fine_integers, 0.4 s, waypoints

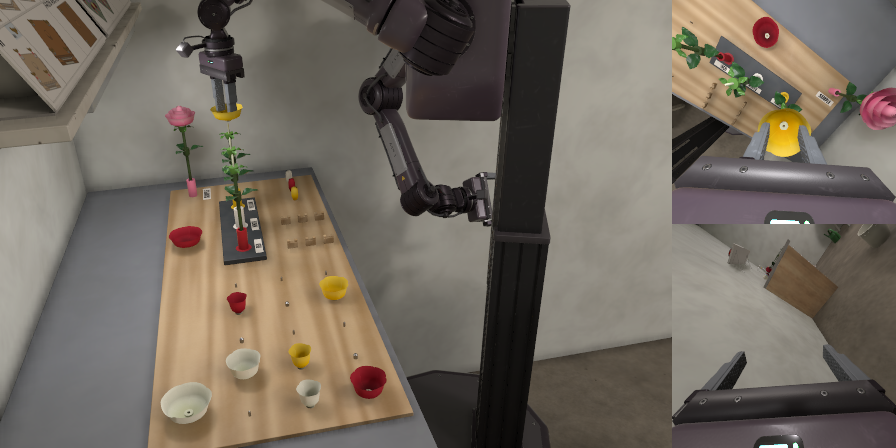R -102 -291 832, -82 -55 -18, -21 57 -79, 110. L 551 -19 1149, 0 0 -100, 80 -60 0, 40. Base. Camera 13 1258 1552, 20 -86 -46, -98 -21 -4
-10182,-29135,83231,-3232,-18555,10850,11000,55101,-1866,114930,28110,14015,25,3995,0,0,0

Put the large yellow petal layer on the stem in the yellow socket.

-10180,-29076,83252,-3303,-18579,10820,11000,55202,-1737,114044,28140,13932,9,4097,-7,38,9
